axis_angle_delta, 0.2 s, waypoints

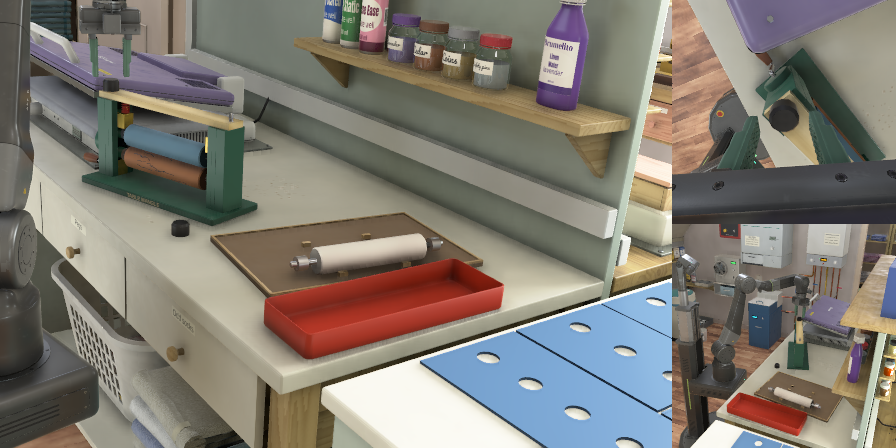R 472 324 223, 0 -1 -100, 90 -43 0, 48. Camera -444 -1162 570, 69 64 -35, 70 -71 7

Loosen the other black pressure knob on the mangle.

position: 0.0 -0.1 -2.0; rotation: 0.60 -0.28 -0.75 0.7
